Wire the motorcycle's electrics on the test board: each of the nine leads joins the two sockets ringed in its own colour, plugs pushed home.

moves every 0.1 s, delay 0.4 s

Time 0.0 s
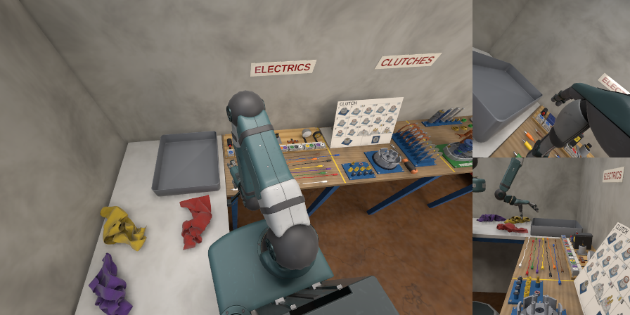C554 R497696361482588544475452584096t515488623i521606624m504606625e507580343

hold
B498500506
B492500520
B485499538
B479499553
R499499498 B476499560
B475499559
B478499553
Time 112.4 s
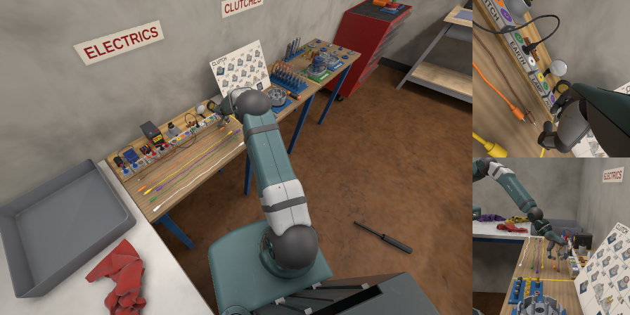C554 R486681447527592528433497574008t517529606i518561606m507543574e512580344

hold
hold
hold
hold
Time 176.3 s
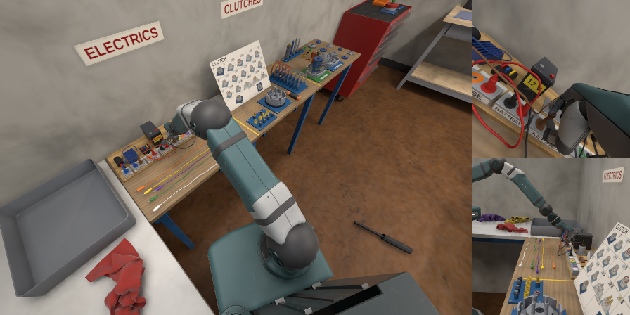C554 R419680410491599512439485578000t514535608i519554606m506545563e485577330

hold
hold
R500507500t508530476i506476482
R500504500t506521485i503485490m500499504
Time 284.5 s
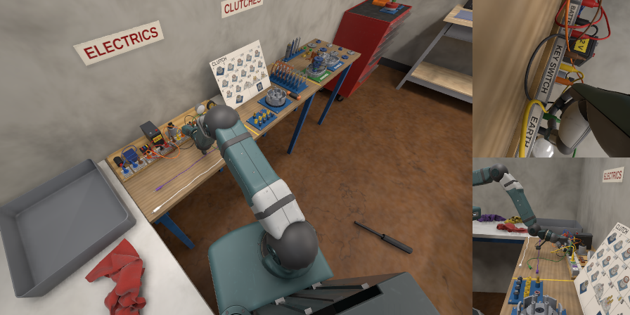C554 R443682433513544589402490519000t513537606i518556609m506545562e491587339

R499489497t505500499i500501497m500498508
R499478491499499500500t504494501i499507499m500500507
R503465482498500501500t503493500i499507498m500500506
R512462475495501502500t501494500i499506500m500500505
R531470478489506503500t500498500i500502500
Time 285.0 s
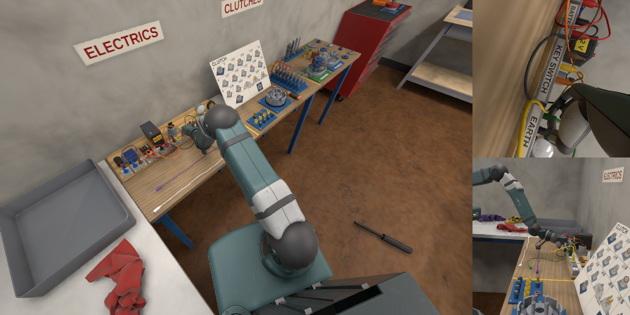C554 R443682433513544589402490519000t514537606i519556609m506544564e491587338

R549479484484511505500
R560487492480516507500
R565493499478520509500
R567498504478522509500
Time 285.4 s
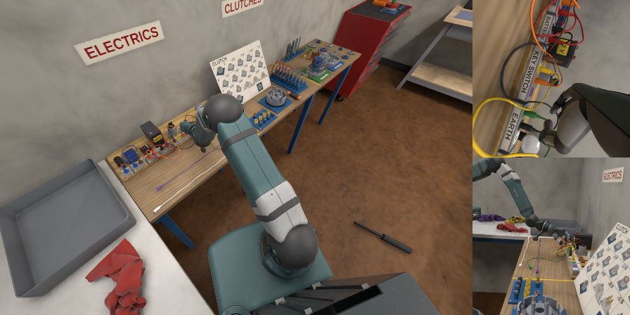C554 R444670426512547587402490519008t518531607i518563607m506543572e494573333

R567503506478523509500
R561510506481522508500
R553517506485519507500
R540524505489515505500
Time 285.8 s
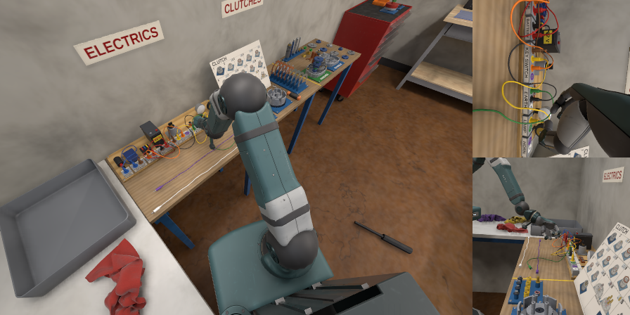C554 R468665420522571567410488542008t518531607i518564608m506543574e506558327

R528527503493511504500
R517525502496506502500
R510520501
R505511501500501500500
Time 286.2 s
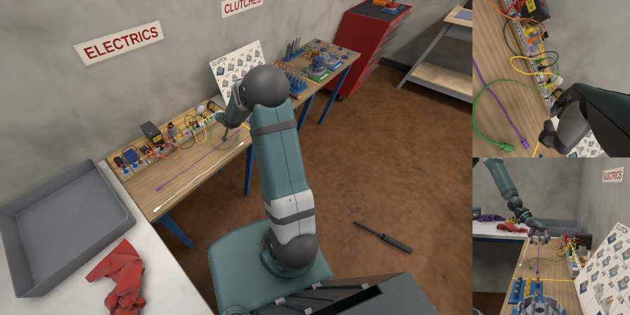C554 R493670421529589537429494571008t518531607i518564608m506543574e516556329

hold
hold
hold
R500500500
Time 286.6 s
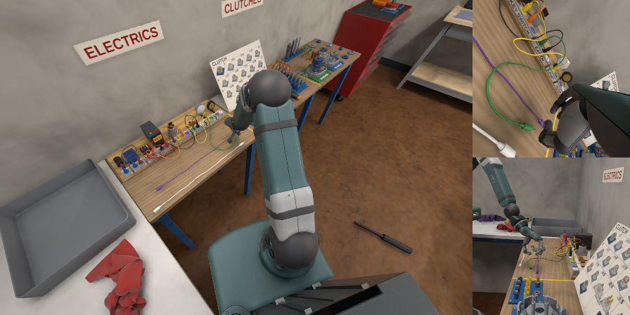C554 R501680421529592527437497578008t518531607i518564608m506543574e518561334

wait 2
R503511498502497497500
R506522497504495495500
R506526498504495495500
R505524499504496496500
R503520499503497497500
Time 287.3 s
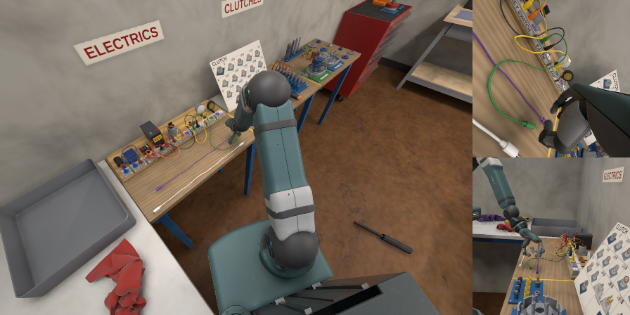C554 R501681421529592527438496578008t518531607i518564608m506543574e518562335

R501515499
R500509499
hold
hold
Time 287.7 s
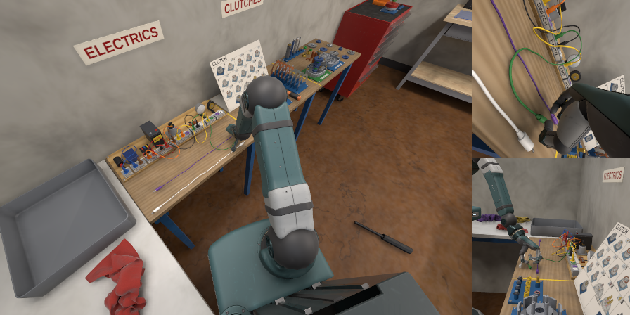C554 R504691420533588534432497574008t518531607i518564608m506543574e518568339

hold
Rt500504500i500495500
hold
hold
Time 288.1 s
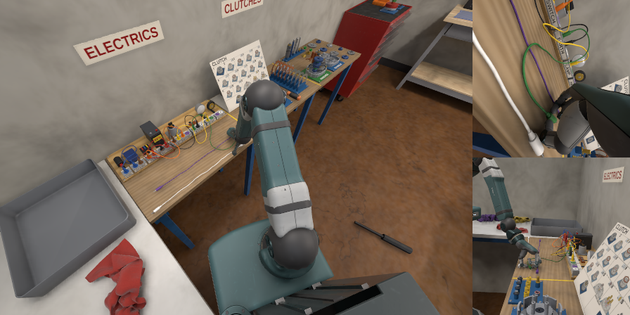C554 R504695420533587536431496573007t517531606i518564608m506543574e518571341

Rt501502500i501495500
Rt501497500i500500501
Rt501504497i501494497m500500498
Rt502513493i503487492m500500497
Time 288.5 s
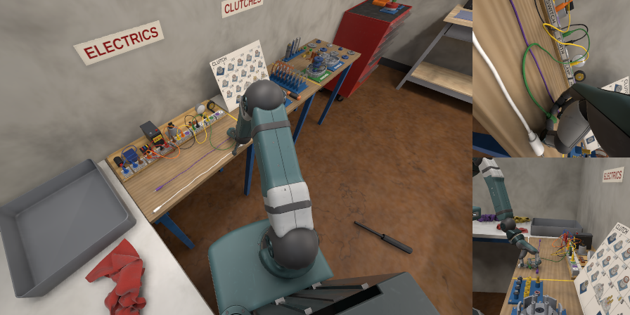C554 R504695420533587536431496573004t517533606i518561607m506543574e518571341

Rt502519489i504483488m500500497
Rt502517490i503483489m500500497
Rt502518489i503481488m500500497
Rm500500497
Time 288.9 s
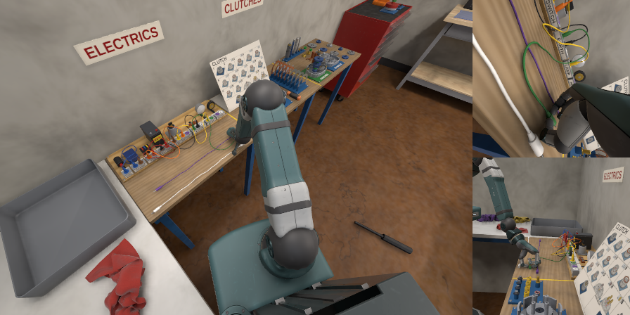C554 R504695420533587536431496573002t518534606i518559607m507543574e518571341

Rm500500497
Rm500500497
R501494500500501501500
R501481500500502502500t502519488m500500497
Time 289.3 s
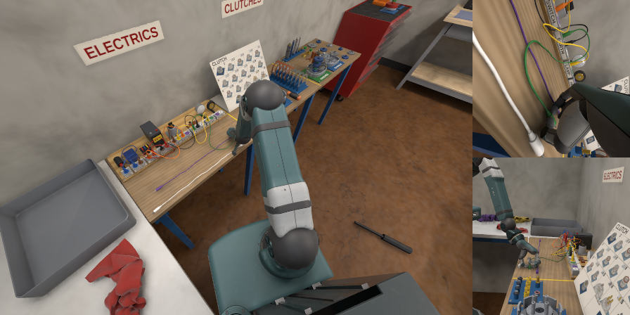C554 R504695420533587536431496573000t518535605i519558607m507543570e518571341

R501467500501508508500t502517489i504483489m500500497
R501459499501516517500t501512493i503488492
R500457500501521524500t500508496i502491495m500501497
R499459502502524529500t500507497i502492496m500501498
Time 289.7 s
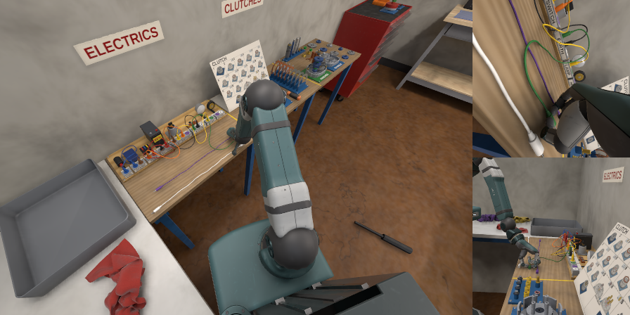C554 R504694420533587535432496573000t519535606i518557608m507543566e518570340

R496464506502524531500m500501499
R490469511502523533500t500508496i501491495m500501500
R484477516502521534500t500510494i501489493
R480486520502519535500t501513493i502487492
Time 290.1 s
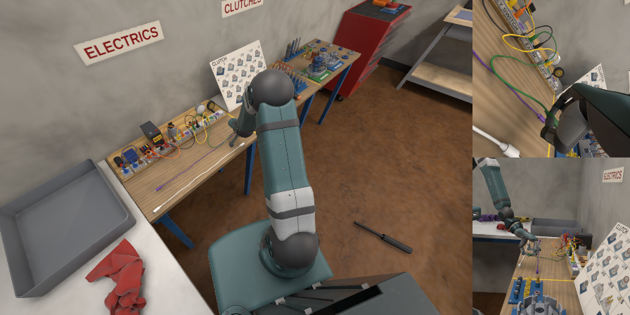C554 R504678420519593532451481585000t519536605i519557607m507543563e520559333

R477493522502517536500t502515492i503486490
R475499524501516536500t502516491i504484489
R474503524500515537500t503518489i504483487
R473506525500513538500t502518489
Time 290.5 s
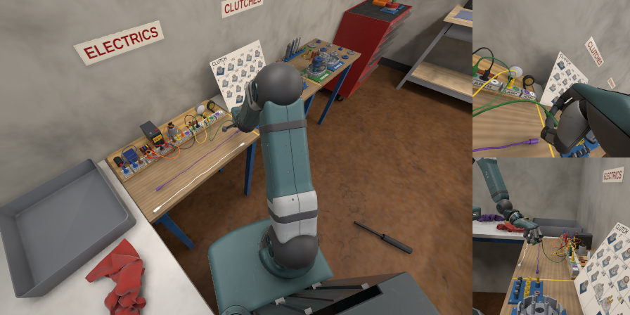C554 R498664424484592534496465593000t518536605i518557608m507545562e521555329

R472509526500512537500
R471512527499510536500
R472515527499507531500
R473517526499504524500
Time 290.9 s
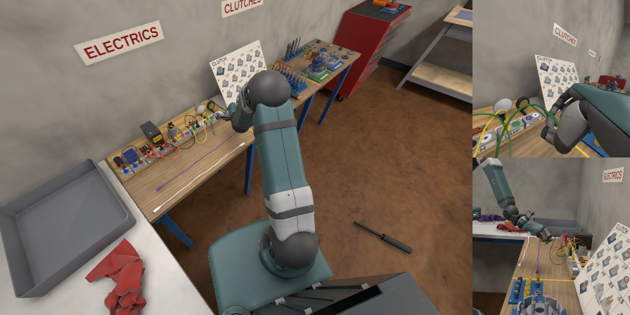C554 R486662435447573544537473589000t518536605i519557608m507545562e517563335

R477516523499502515500
R482513518500500506500
R489509512
Rt502516491i504484489
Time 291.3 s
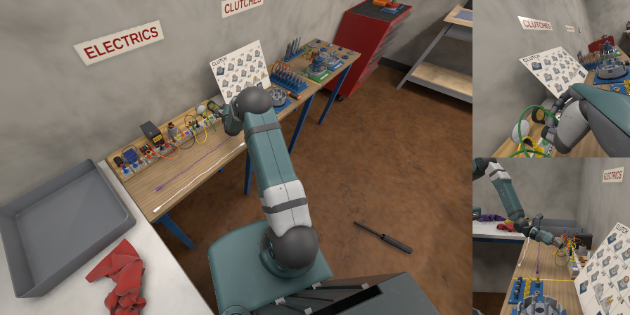C554 R473666447425539553557499582000t518537605i519557607m507545562e511579343

R501501501500500500500t502514492i503485490
Rt501510495i502489493m500501499
Rt501506497i502492495
R500500500
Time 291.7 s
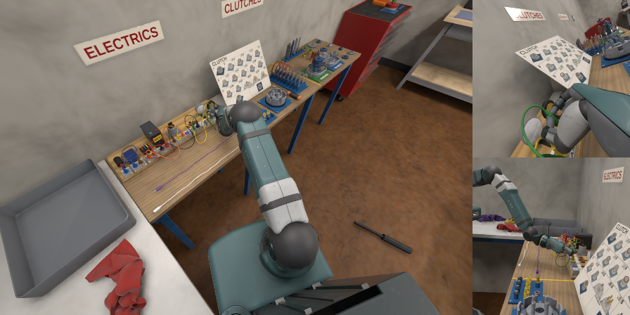C554 R464671455421529554557507582000t518537605i519557607m507545562e508591347

Rm500499501
hold
hold
R500507501501501503500
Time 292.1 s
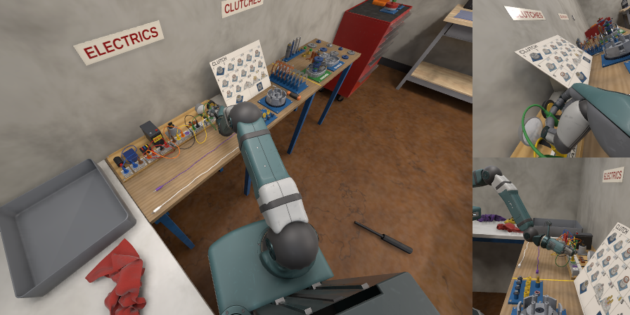C554 R464672456421529554558507581000t518536605i518557608m507546562e508592347

R499514501502501506500
R500516501503501507500
R501512500503501506500
R501507500
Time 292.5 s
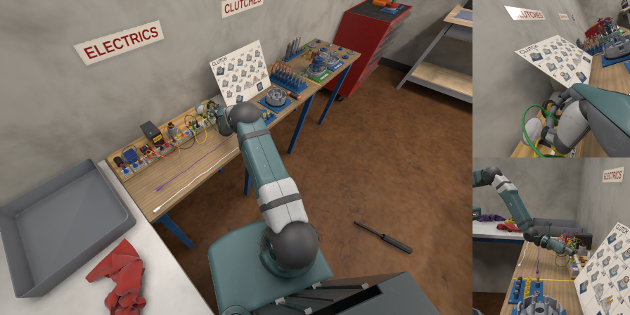C554 R464672456421529554558507582000t518536605i520557608m507545562e508592347

R501502500
hold
hold
hold
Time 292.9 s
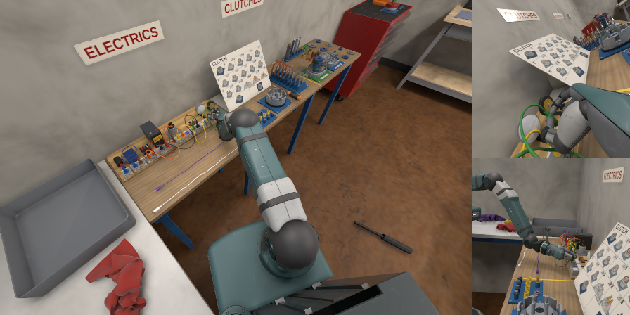C554 R464677456419520556558509581000t518536605i520557608m507545562e507599349

R500500500498500500500
R500501500496500500500
R500504500
R500506500499500499500
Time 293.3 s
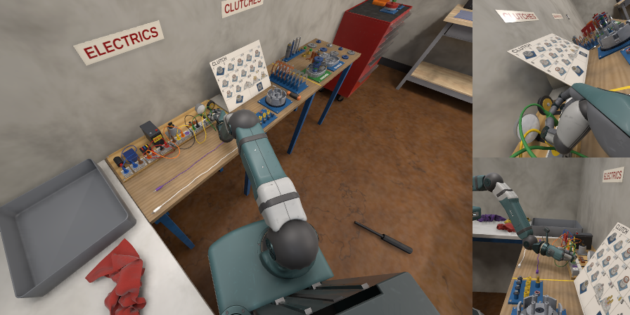C554 R464678456419519556558509581000t518536605i520557608m507545562e507600349

R500505500
R501502500
hold
hold
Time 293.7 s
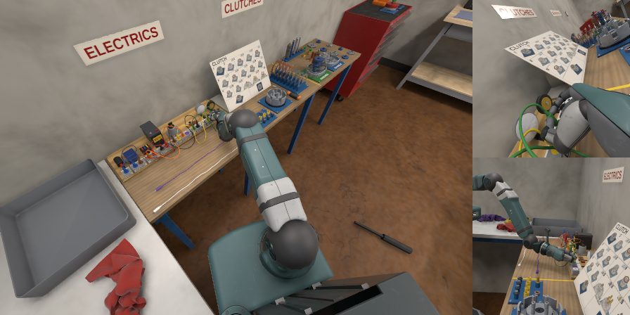C554 R464679456419521555558512580000t518536605i520557608m507545562e507599349

R500501500t501508496i501491494
Rt501510495i501489493
Rt501512494i502487492
Rt502514493i503486490
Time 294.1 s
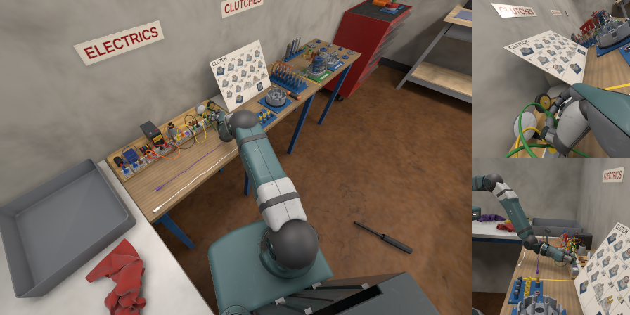C554 R464680456420522555558512580000t518536605i520557607m507545562e507600349

Rt502516492i504484489
R500501499499500499500t502517491i504483488
R499500498496498492500t502515492i504485489
R499499498492496485500t501514493i503485490
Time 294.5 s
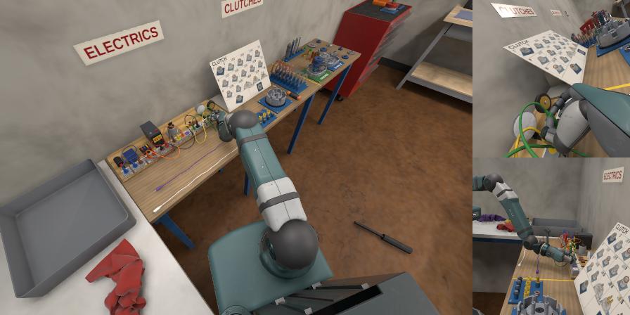C554 R464680456420522555558512580000t518536605i519557607m507545562e507600349

R500499498490495481500t501513493i503486490
R501499498490493480500
R501500499491492479500t501512493
R501500500492492481500t502512494i502486490
R501500499495494488500
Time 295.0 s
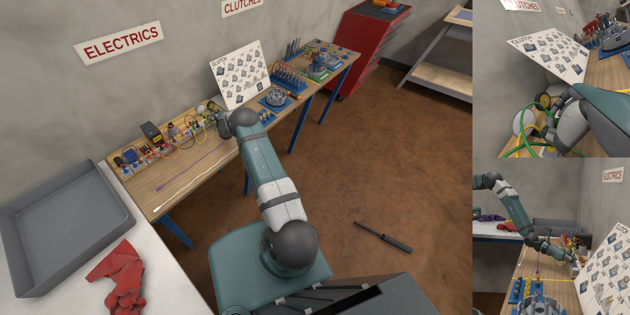C554 R464680456421534552557510581000t518536605i518557608m507545562e507596348

hold
R501500499499500499500
hold
hold
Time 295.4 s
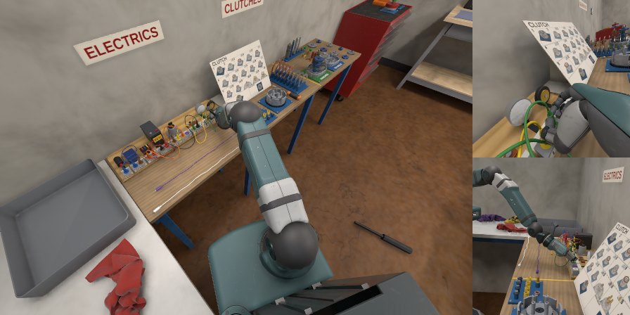C554 R464681455430561537550505586000t518536605i519557608m507545562e508590347

hold
hold
R501502500t502515492i503484488
R501503500t503523485i504478481m500500501
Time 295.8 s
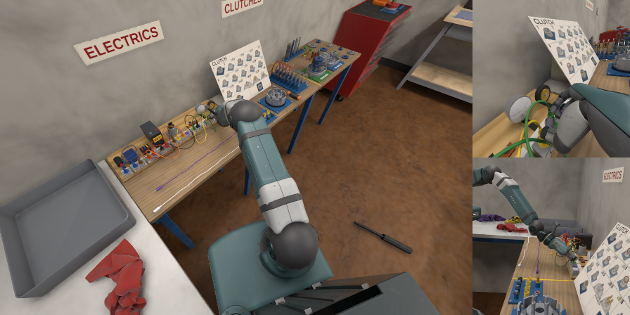C554 R465681455432564535549505587000t518536606i519557608m507545562e508590347

R501508499501499499500t503525483i505476479
R501513498502499498500t504527482i507474478
R501516498502498498500i506474478
R502517497502499498500t503525482i506475480m500500499
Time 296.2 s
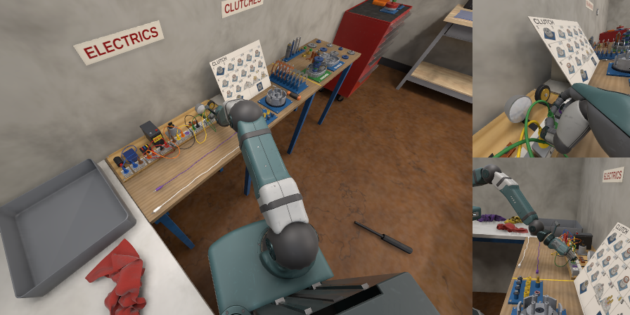C554 R465681455432564535549505587000t519536606i519557608m507545562e508590347

R502518497501499498500t502524483
R503519498
Rt501522487
hold
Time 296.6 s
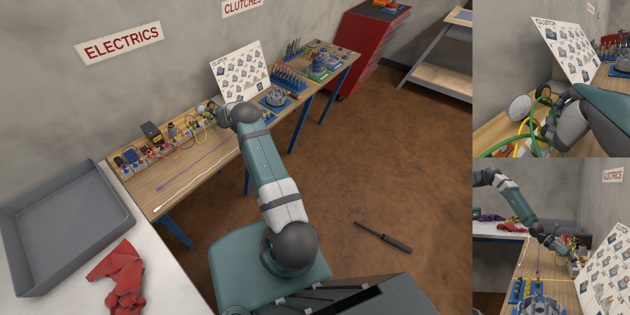C554 R464682456432564536547500588000t520539604i519557607m507545563e508592348

R505513500497502501500i506474479
R508509502496503501500t502519489i506474477
R510508503t503518490i507474476
hold
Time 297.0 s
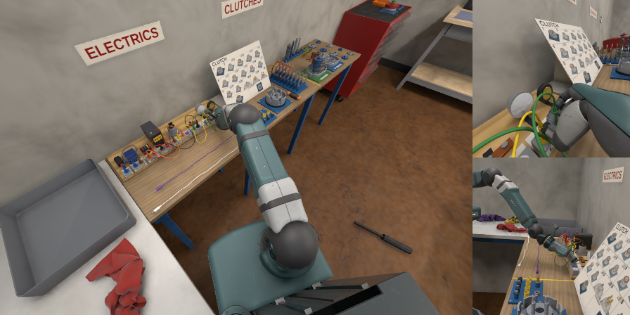C554 R463683456433564537546497589000t521542601i519557608m507545562e507593349

R512508505t504517490i507474475
Rt504517490
Ri507474474
hold
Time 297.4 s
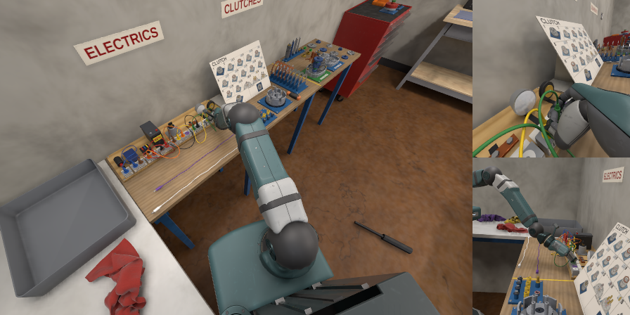C554 R462683454432565535546500589000t519548599i519553609m507545562e506592348

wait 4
R512513506500502500500t504517490i507474473
R512517506501501499500
R513519505
R513519505500502499500
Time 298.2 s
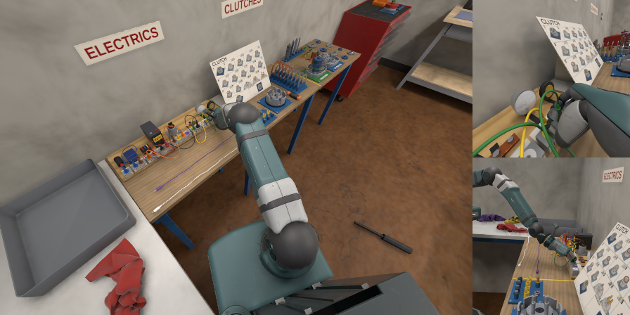C554 R462683454432565535546500589000t519550599i519552610m507545562e506592348

R512519505501501498500
R512518505502500498500
R512518507498502500500
R512517509494504502500
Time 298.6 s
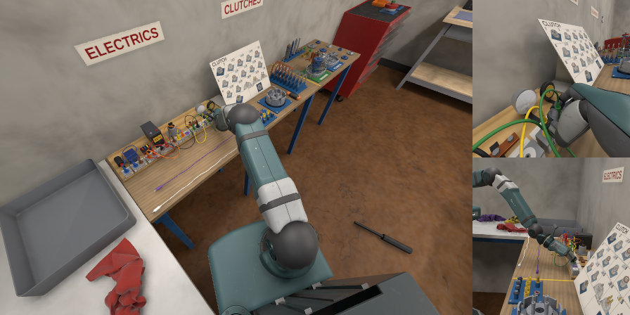C554 R461683454432564536545497589000t519551598i519551610m507545562e506593349

R512518509492505503500
R513518508492505503500
R514519507497503501500t503516491
R514519505502501499500i507474473
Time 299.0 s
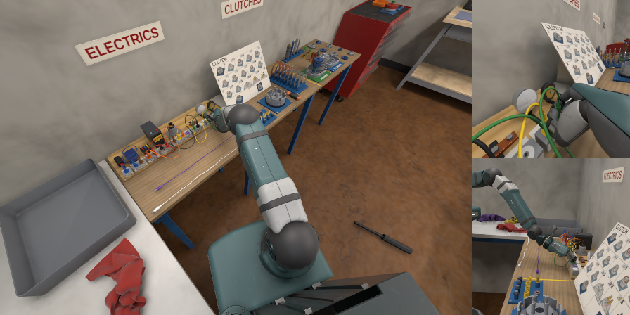C554 R462684454433564537543493590000t520551598i519551609m507545562e506594349

R514519506t503516491
R513519508497503501500
hold
R513518508496503501500
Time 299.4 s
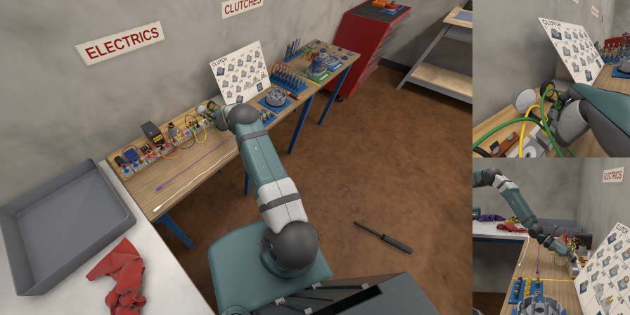C554 R462684454432564536545497589000t519551598i519551610m507545562e506593349

R513512508494504502500
R513507509493505503500
R513506509494505503500
hold
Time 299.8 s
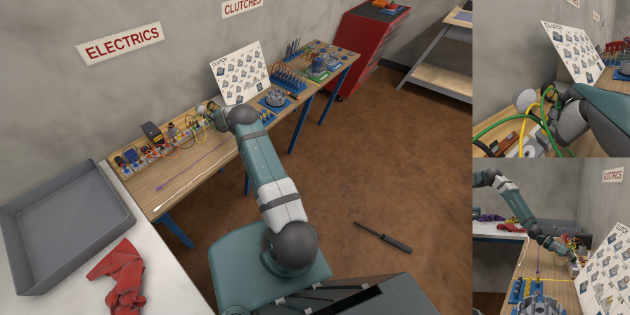C553 R461684454433564537544494590000t520551598i519550610m507545562e506594350

Ri507475472
R513507508
hold
hold
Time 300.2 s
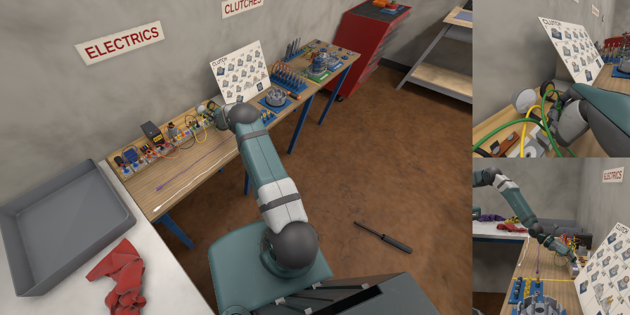C554 R462683454433565535545499589000t519551598i519550610m507545562e507592348

R513504509t504516491i507476473
R513500509t502507497i504484482m500500502
R512496509t500491505i500500494m500499507
R512491509499502500500t500481509i499512497m500497508
R511486509500497493500t500479508i499514497m499499510
R510483508501492484500t501478509i499513497m499500508
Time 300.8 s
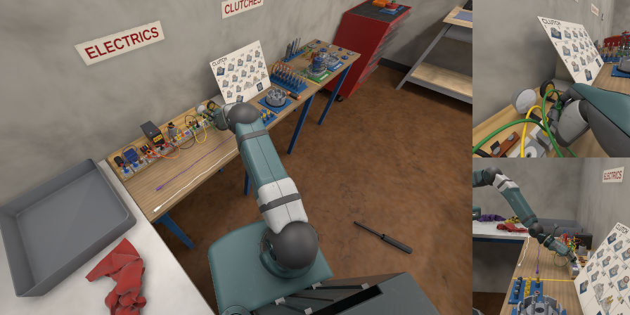C554 R462683454432565535545499589000t518551598i519550610m507545562e507592348

R506489503501487478500t502485504i499507498
R502497501501484476500t500498501i499501500m500501502
R500501501501482475500t500504499i500498501
R500501501502481475500
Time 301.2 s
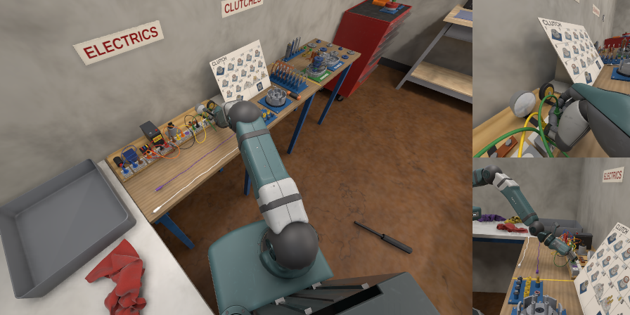C554 R463681454435568533543498590000t516538604i518560608m507542570e507590346

R500500501502481476500
R500500501501481477500
R500501501501482480500i500499500
R500500500501484483500
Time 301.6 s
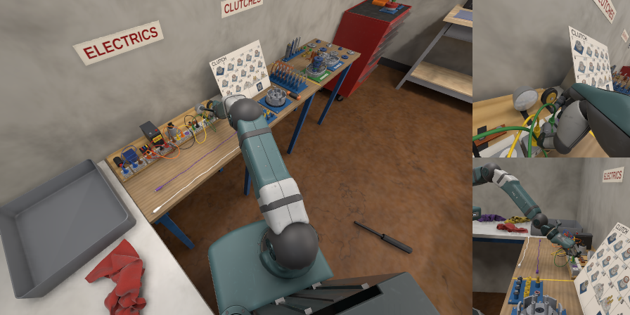C554 R465679455456587521518485597012t518527608i518565607m506543575e508588346

R500500500501487487500
R500501500500491491500
R499501500500495495500
hold
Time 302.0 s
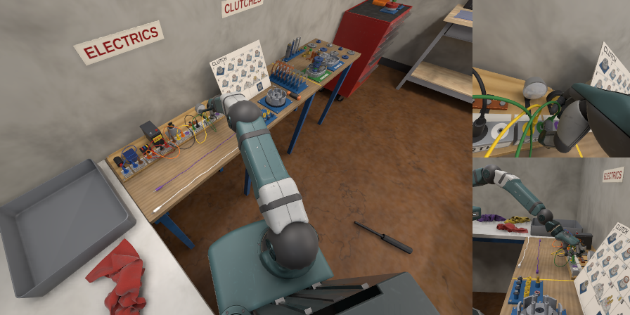C554 R466680455483597514485483597008t518530607i518564608m506544575e507590347

hold
hold
hold
R502499500t500504500i501495500
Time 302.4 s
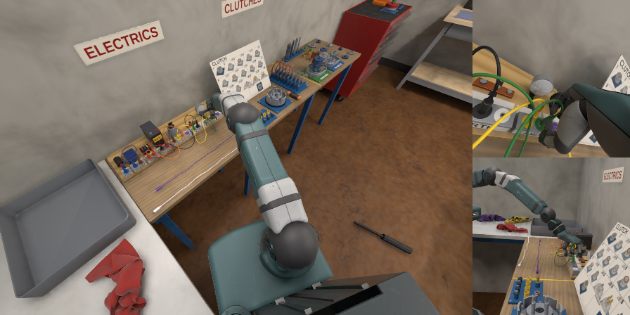C554 R466680455496599513469486594008t518531607i518563608m506544575e506592347

hold
R502499500t500504500i501495500m500500499
Rt500503500i500495500
Ri500495500
Rt500498500i500499500
